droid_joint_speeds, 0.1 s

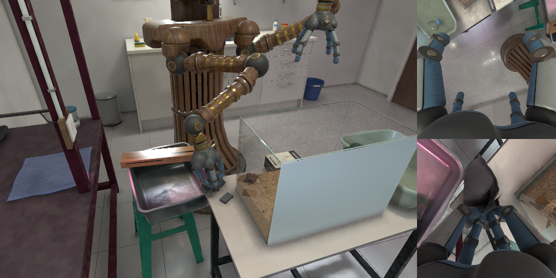R joints -30 98 110 116 110 76 104, 647 -393 712, 30 14 -94, 93 -27 25, 0, tips 0 -11 179, 11 3 179, 0 9 180, -8 -1 182. L joints 44 114 -63 95 -62 112 -28, 606 183 1171, 0 0 -100, 0 -100 0, 195, tips 0 110 179, 110 0 179, 0 -110 179, -110 0 179. Torso joints 107. Camera 1321 -870 1450, -71 47 -52, 56 83 -1

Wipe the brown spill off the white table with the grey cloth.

[-0.24, 0.05, 0.04, 0.08, 0.03, -0.10, 0.14, 1.00, 0.000, 0.000, 0.000, 0.000, 0.000, 0.000, 0.000, 0.000, 0.000, 0.000, 0.000, 0.000, 0.00, 0.00, 0.00, 0.00, 0.00, 0.00, 0.00, 0.00, 0.000, 0.000, 0.000, 0.000, 0.000, 0.000, 0.000, 0.000, 0.000, 0.000, 0.000, 0.000, 0.000]
